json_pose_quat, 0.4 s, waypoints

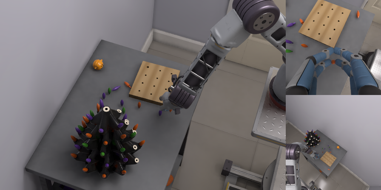R 711 191 76, 24 -43 -87, -87 -49 0, 0, tips 18 -5 146, 18 8 146, -18 12 147, -18 -13 147. Camera 486 1271 1545, 18 -58 -79, -93 -35 4
{"arm": {"position": [0.711, 0.191, 0.076], "rotation": [0.131, 0.834, -0.489, 0.220], "gripper": 0.000, "thumb": [0.018, -0.005, 0.146], "index": [0.018, 0.008, 0.146], "middle": [-0.018, 0.012, 0.147], "ring": [-0.018, -0.013, 0.147]}}

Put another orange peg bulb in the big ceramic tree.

{"arm": {"position": [0.766, 0.225, 0.117], "rotation": [0.094, 0.802, -0.569, 0.154], "thumb": [0.018, -0.003, 0.145], "index": [0.018, 0.003, 0.144], "middle": [-0.018, 0.005, 0.144], "ring": [-0.018, -0.007, 0.144]}}
